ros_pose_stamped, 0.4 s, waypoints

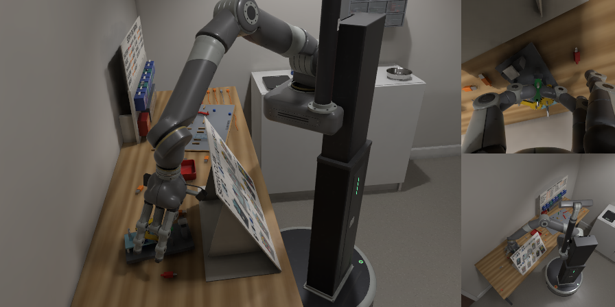R 135 688 937, 14 7 -99, -30 96 2, 5, tips 0 -16 159, 30 97 176, 0 13 160, -30 96 176. Base. Camera -486 1220 1611, 52 -70 -50, -81 -58 -4
pose: {position: {x: 0.1347, y: 0.6884, z: 0.9371}, orientation: {x: -0.148, y: 0.986, z: 0.022, w: 0.075}}
gripper: {position: 0.0052}
thumb: {thumb_x: 0.0000, thumb_y: -0.0156, thumb_z: 0.1585}
index: {index_x: 0.0303, index_y: 0.0970, index_z: 0.1758}
middle: {middle_x: 0.0000, middle_y: 0.0129, middle_z: 0.1605}
ring: {ring_x: -0.0303, ring_y: 0.0958, ring_z: 0.1762}
base: {forward: 0.0000, left: 0.0000, turn_left: 0.000}

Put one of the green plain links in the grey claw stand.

pose: {position: {x: 0.1338, y: 0.6879, z: 0.9336}, orientation: {x: -0.145, y: 0.987, z: 0.016, w: 0.073}}
gripper: {position: 0.0000}
thumb: {thumb_x: 0.0000, thumb_y: -0.0078, thumb_z: 0.1542}
index: {index_x: 0.0303, index_y: 0.0966, index_z: 0.1760}
middle: {middle_x: 0.0000, middle_y: 0.0009, middle_z: 0.1542}
ring: {ring_x: -0.0303, ring_y: 0.0957, ring_z: 0.1763}
